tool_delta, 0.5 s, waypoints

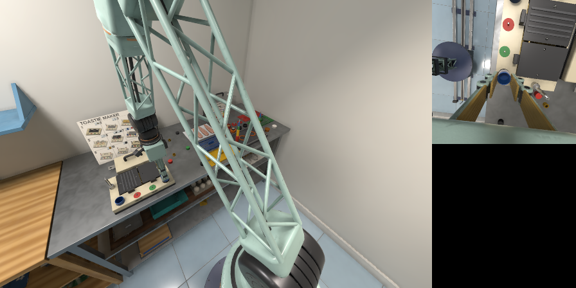R -291 638 504, 0 100 0, -57 0 82, 39. Base. Camera 743, 0 64 76, 100 0 0

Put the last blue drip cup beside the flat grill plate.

R500499516500500500498 B500500500
